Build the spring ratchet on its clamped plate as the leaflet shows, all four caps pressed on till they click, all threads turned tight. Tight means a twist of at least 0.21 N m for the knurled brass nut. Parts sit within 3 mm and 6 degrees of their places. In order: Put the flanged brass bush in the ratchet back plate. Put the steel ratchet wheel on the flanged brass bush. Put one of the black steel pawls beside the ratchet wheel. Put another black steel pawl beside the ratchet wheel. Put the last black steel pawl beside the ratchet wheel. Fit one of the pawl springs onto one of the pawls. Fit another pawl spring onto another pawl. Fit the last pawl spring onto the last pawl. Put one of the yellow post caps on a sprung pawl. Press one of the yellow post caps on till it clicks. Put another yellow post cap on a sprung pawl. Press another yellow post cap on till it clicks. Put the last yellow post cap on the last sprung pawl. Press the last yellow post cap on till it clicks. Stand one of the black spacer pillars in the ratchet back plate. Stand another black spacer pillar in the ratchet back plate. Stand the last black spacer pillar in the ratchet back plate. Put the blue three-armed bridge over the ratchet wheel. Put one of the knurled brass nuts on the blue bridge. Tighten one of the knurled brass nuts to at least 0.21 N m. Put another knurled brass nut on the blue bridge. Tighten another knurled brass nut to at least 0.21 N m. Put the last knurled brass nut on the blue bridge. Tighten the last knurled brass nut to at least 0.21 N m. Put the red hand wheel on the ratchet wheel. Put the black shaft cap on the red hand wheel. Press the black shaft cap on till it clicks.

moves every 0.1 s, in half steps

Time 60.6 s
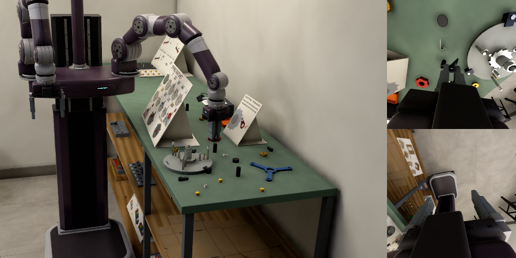C520 R369650679500600500405500468094e354533711 L524672697498600505417501444016e485566724

L398442444501468504500
L395446447499482502500
L390456456496508499500
L391474465491530495500
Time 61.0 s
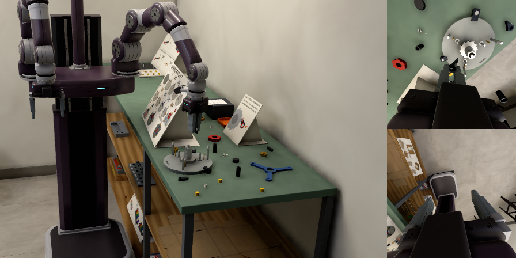C520 R369650679500600500405500468094e354533711 L503662686498600505424501435016e471555721

L419524478490532497500
L451574489494522498500
L480586496
L494568498498504499500
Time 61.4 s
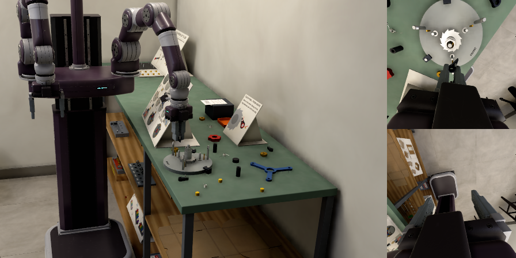C520 R369650679500600500405500468094e354533711 L491672683500600501415501448016e467558716

L499542502
L497522503
L498508501
hold
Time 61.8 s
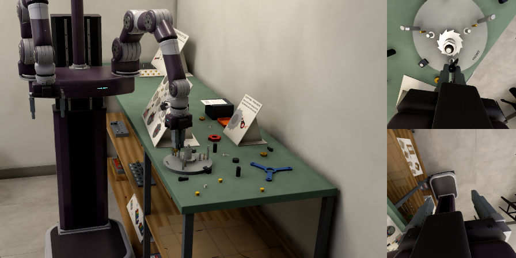C520 R369650679500600500405500468094e354533711 L491679683500600500414500448016e468563714

hold
L499498502
hold
hold
L499500502500498500500
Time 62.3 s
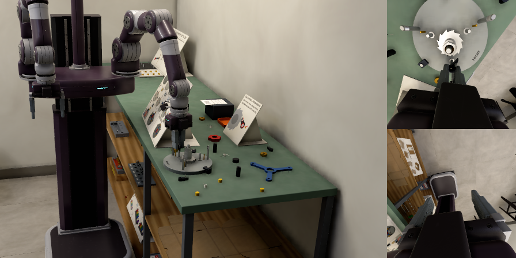C520 R369650679500600500405500468094e354533711 L491679683500600500414500448016e468563714

L500504500501498502500
L500508500
L500512500
L499516502
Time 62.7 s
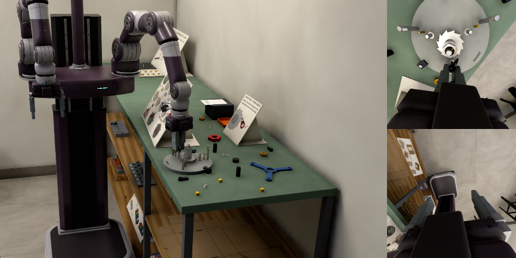C520 R369650679500600500405500468094e354533711 L491680683499600501415500447016e469565713

L498518501
L498518501
L499520502
L499518502500498500500
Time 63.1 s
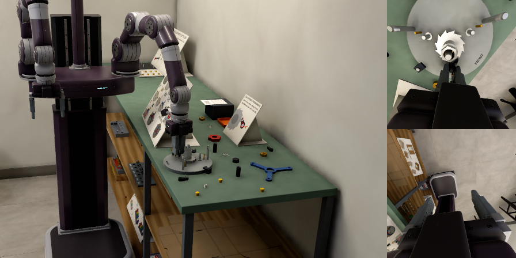C520 R369650679500600500405500468094e354533711 L491685683499600501415500447016e470568712

L498512501498496499500
L498506501501494498500
L498502501500492500500
L499500502
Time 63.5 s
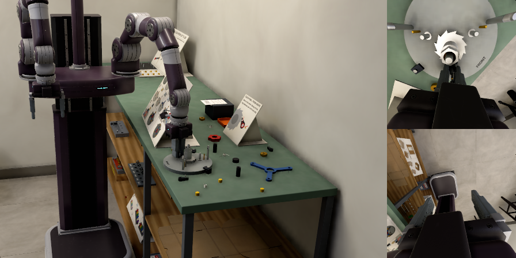C520 R369650679500600500405500468094e354533711 L491687683500600501417500445016e470570711

hold
hold
L499498502501500498510
L499494502501500498507
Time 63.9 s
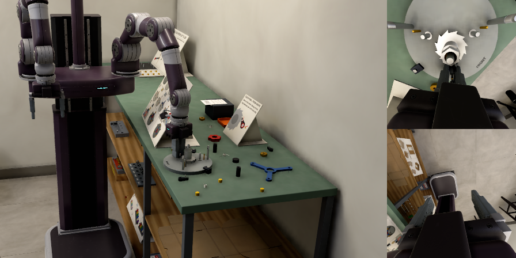C520 R369650679500600500405500468094e354533711 L491687683499600501418500443016e470570711

L498472501
L498444501
L497416503
L497404503500500500511
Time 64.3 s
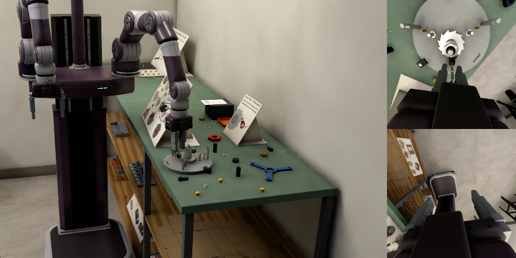C520 R369650679500600500405500468094e354533711 L491677683500600501418500443023e468562714

L498414501
L499434502
L499464502
hold
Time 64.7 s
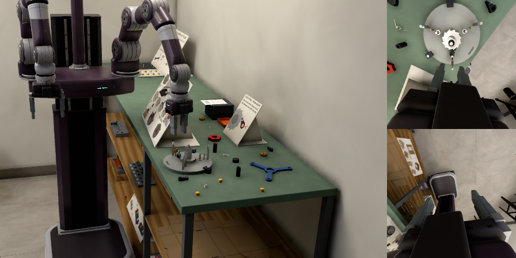C520 R369650679500600500405500468094e354533711 L491664683500600500418500443034e465553719

hold
hold
hold
hold
B502500500
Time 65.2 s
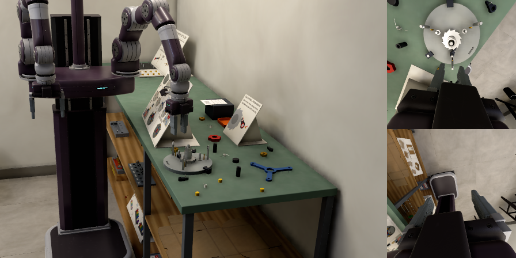C520 R369650679500600500405500468094e354533711 L491664683500600501418500443034e465553719

B510500500
L498498499 B521500500
B533500499
B543500499
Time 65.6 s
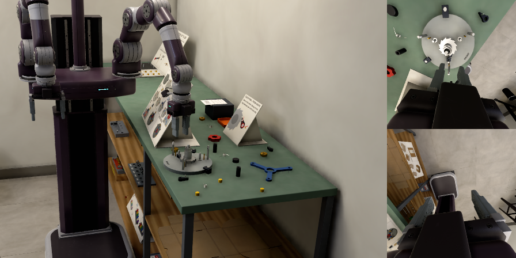C520 R372650671500600499405500468094e356533704 L494663674500600500417500444034e467553712

B552501499
B558501499
B563500499
B565500499
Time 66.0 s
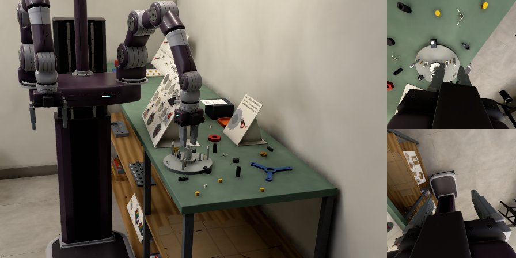C520 R380650646500600500405500468094e363533682 L502664650500600501417500444034e474553689

B565500499
B564501499
B561500499
B555500499
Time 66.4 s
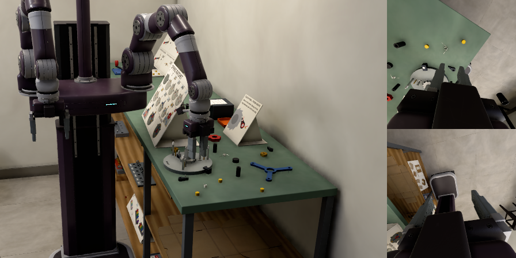C520 R388650621500600500405500469094e371533657 L510664624500600501417500444034e482553664

B547500500
B538501500
B527500500
B516500499
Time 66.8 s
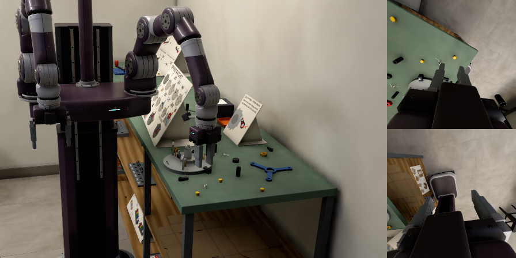C520 R392650608500600500405500469094e376533641 L514664611500600501417500444034e487552648

hold
hold
hold
hold
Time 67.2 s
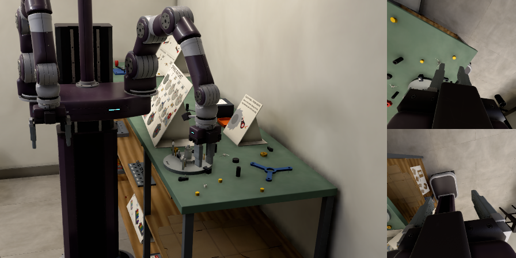C520 R392650608500600500405500469094e377533640 L514663611500600501417500444034e488552647

hold
hold
hold
hold
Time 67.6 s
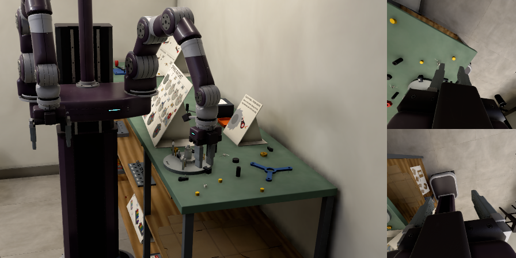C520 R392650607500600500405500469094e377533640 L514664610500600501417500444034e488553646

L516500530500476500500
L538506557500450500500
L558510581498428499500
L566514594498416499500
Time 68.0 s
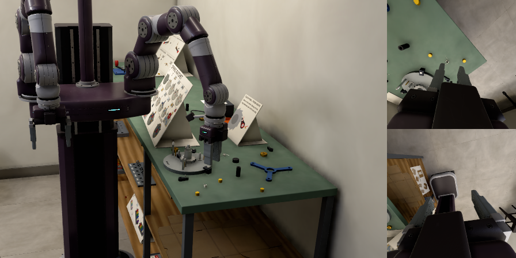C520 R392650607500600500405500469094e377533640 L523665622499600500444500417034e492552651

L570514602500408500500
L572512604500406500500
L572512604500406500500
L572512604501406498500
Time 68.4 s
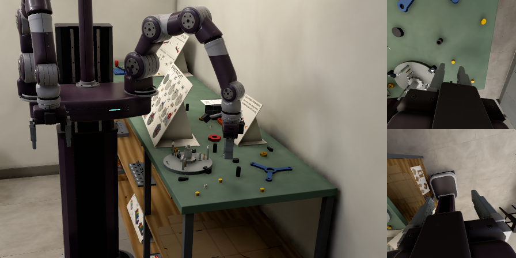C520 R392650607500600500405500469094e377533640 L537669643499600499507499400034e503553663

L574512605502406499500
L574512605502406499500
L574512605501406498500
L571514606501406498500
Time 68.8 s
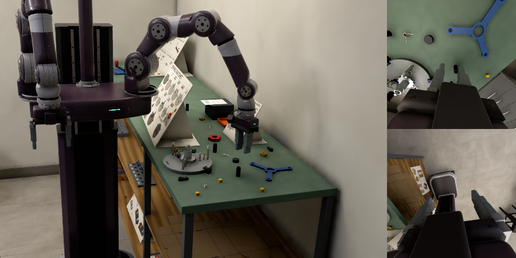C520 R392650607500600500405500469094e377533639 L553672664499600499568500427034e512557675

L571512606501406498500
L572512604502406499500
L574512605502404499500
L574512605501404498500
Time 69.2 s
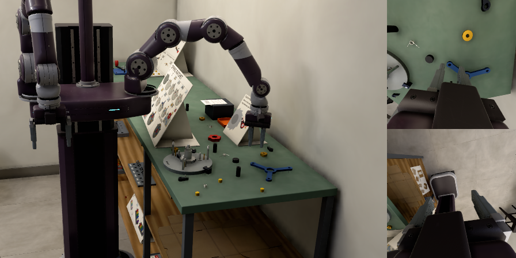C520 R392650607500600500405500469094e377533639 L568675686499600499599501486034e520564687

L572512604501406498500
L572512604501408498500
L572510602502408499500
L568512597502412499500
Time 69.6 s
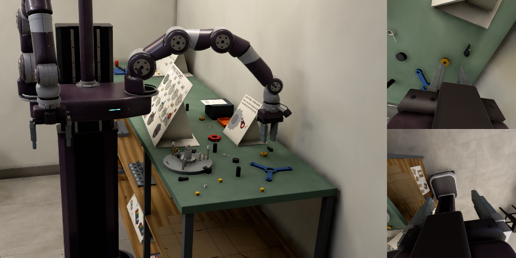C520 R392650608500600500405500469094e377533639 L583677707499600499587501550034e527575700

L551520575501432498500
L532528547501456498500
L515526521501480498500
L505518506
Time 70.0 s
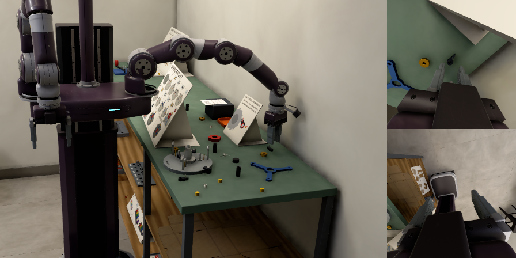C520 R392650608500600500405500469094e377533639 L589683715499600499570501571034e531587706

L500508500
L498502499502500499500
hold
hold
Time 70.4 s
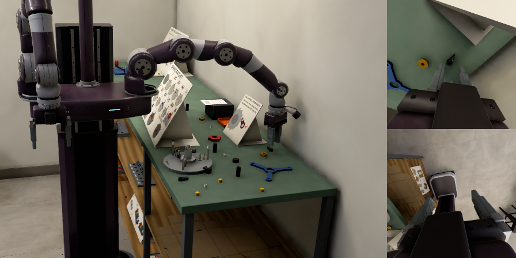C520 R392650608500600500405500469094e377533639 L589684715500600500570500571034e531588706

L498498499
hold
hold
L499498498
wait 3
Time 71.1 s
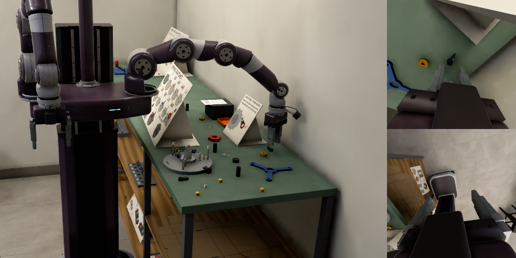C520 R392650608500600500405500469094e377533639 L589684715500600500570500571034e531588706

L493516496498502499500
L492536491498506499500
L492540493
L497528497
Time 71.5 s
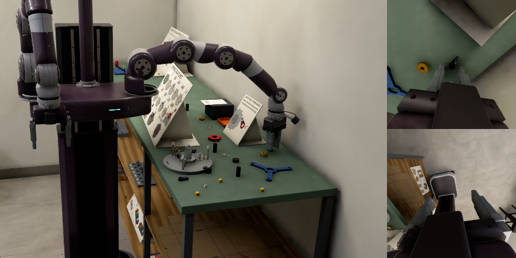C520 R392650608500600500405500469094e377533639 L588690714500600499572500569034e532592705

L498514499
L498504499500500500479
hold
L498496501
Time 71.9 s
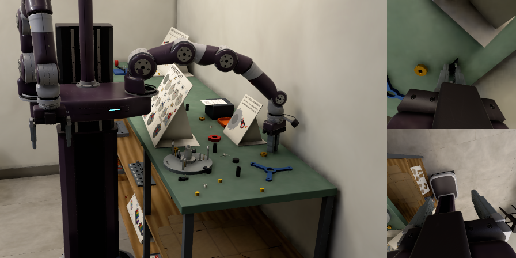C520 R392650608500600500405500469094e377533639 L588692714500600499572500569016e532594705

L498496501500500500495
L496492499500502500500
L488470490500510500500
L473446478501522498500
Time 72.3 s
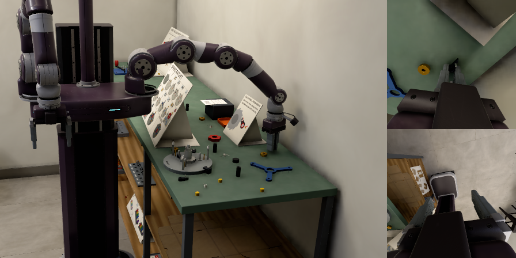C520 R392650608500600500405500469094e377533639 L587688712500600500575500566016e531591705

L449434454500544500500
L424436432500566500500
L411436420501578502500
L409438417501580502500
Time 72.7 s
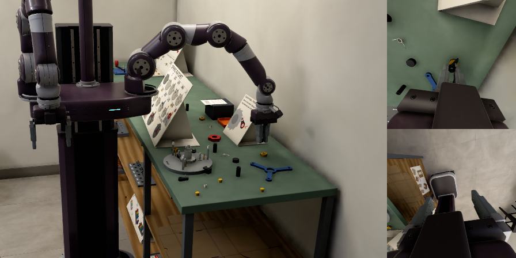C520 R392650607500600500405500469094e377533639 L572675699501600500597499525016e524570698

L409438417499582502500
L409438417499582504500
L408436417499582504500
L408436417501582502500
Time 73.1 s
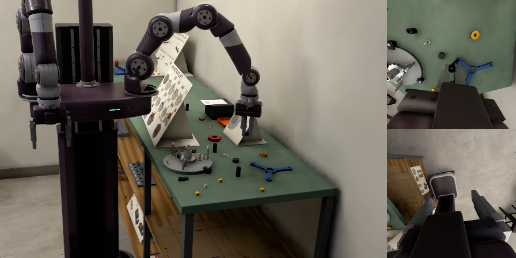C520 R392650607499600500405499469094e377533639 L554663682501600500595499468016e512552688

L407438419499582502500
L409438419499580502500
L409438419499582502500
L409438417499582502500
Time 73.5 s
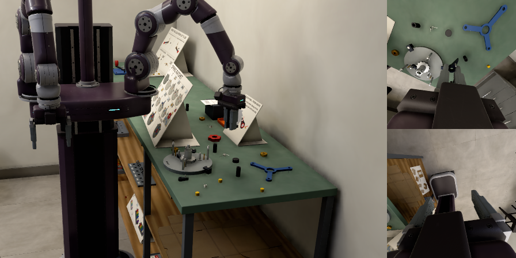C520 R392650607499600500405499469094e377533640 L536650665501600500562499421016e496540681

L409438417499582502500
L409436419501580502500
L409436419501582502500
L409438419499582502500
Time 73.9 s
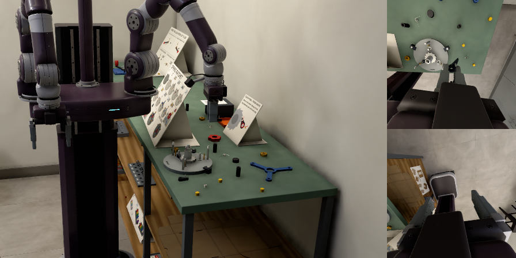C520 R392650607500600500405500469094e377533640 L519637648502600501509500400016e479532677

L409438419499582504500
L409438419499582504500
L411438420499580502500
Re499500502 L414440423499576502500e466480494
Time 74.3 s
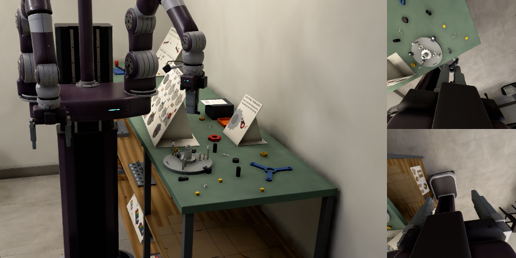C520 R392650607500600500405500469094e377533640 L501625632501600500454501411016e468527677

L427448435499566502500
L446462451499550502500
L469480472499528502500
hold
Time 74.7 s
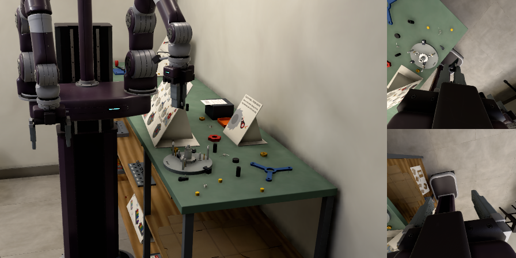C520 R392650607500600500405500469094e377533640 L492619623501600500430500428016e464525676

hold
hold
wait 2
L499498504
hold
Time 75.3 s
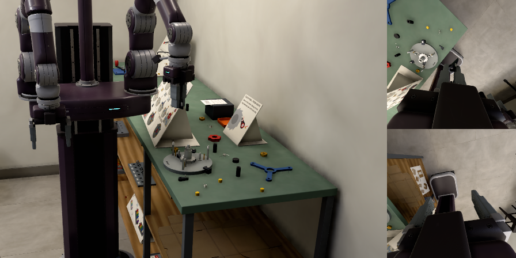C520 R392650607500600500405500469094e377533640 L491619623500600500430500429016e464525676

hold
hold
B499499504
B497495515
B495490532
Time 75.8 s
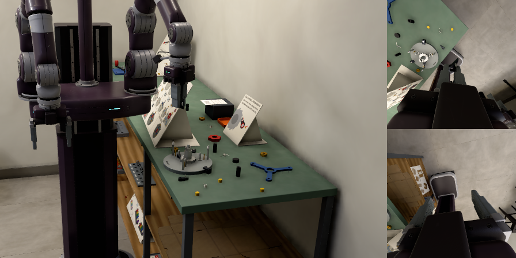C520 R393650607500600500405500467094e377533639 L492619624500600500431500427016e463525677

B493485548
B491481560
B489479568
B489478571
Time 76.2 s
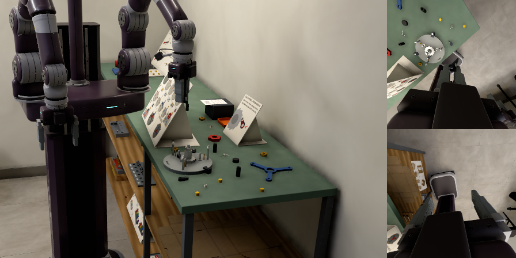C520 R399650608500600500412500453094e378533637 L494619640500600500444500417016e457525688

B489478570
B490480564
B492483554
B494488540
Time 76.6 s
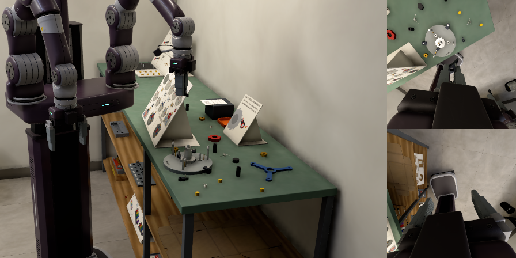C520 R405650609500600500421500438094e380533634 L493618657500600500458500409016e448525699

B496493523
B498498511
B498500514
B497500529
